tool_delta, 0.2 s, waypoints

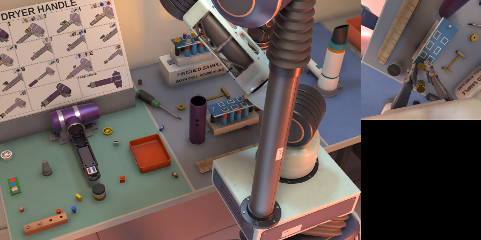R 224 1023 1215, -1 100 0, -95 -1 30, 22. Base. Camera 1125, 0 68 73, 100 0 0

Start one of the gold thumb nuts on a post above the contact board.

R500500501500501539478 B500500500
